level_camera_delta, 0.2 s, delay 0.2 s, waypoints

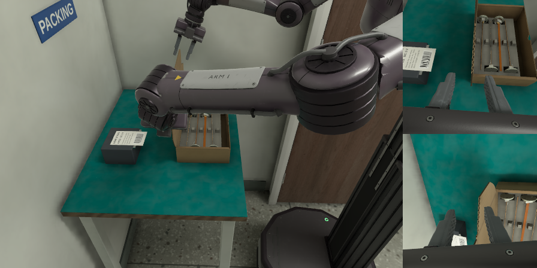R -81 420 1005, -37 93 -9, 93 37 -3, 40. L -96 461 607, -2 70 71, 100 6 -3, 41. Base. Camera 685, -1 64 77, 100 1 0

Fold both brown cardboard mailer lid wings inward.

R500506499499500496497 L501504503500500500496
